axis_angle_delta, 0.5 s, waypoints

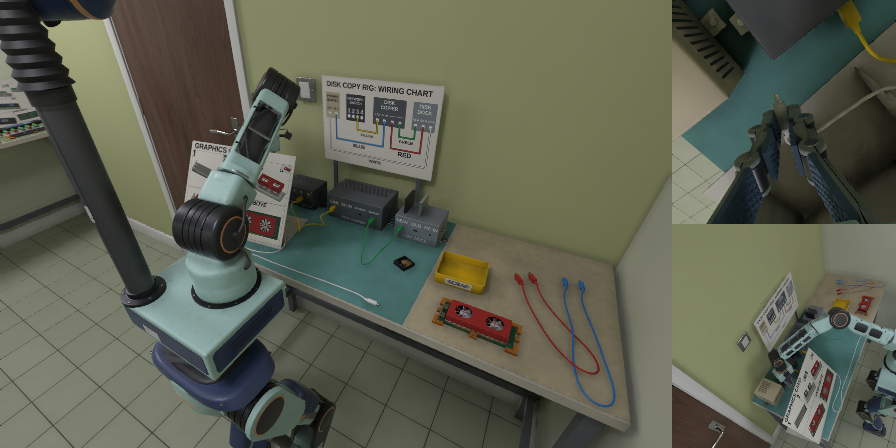R 533 326 961, -8 2 -100, -36 -93 1, 10. Base. Camera -301 -499 1527, 70 45 -56, 53 -85 -2

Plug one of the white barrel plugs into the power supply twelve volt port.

position: 0.9 9.9 -2.1; rotation: 0.04 0.04 1.00 19.5; gripper: 0.0
base: 0.0 0.0 0.0
